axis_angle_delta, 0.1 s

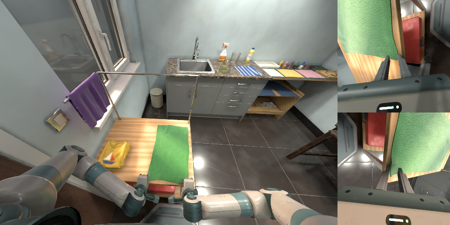R 328 -83 830, 54 0 -84, 84 0 54, 27. L 328 152 829, 54 0 -84, -84 1 -54, 27. Base. Head 4 45. Camera 135 6 1629, 70 5 -71, 7 -100 0

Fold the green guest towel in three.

right position: -1.7 0.0 0.3; rotation: 0.10 1.00 0.00 2.9
left position: -1.7 0.0 0.3; rotation: 0.14 0.99 0.00 2.4
base: 0.0 0.0 0.0
head: 0.0 0.1
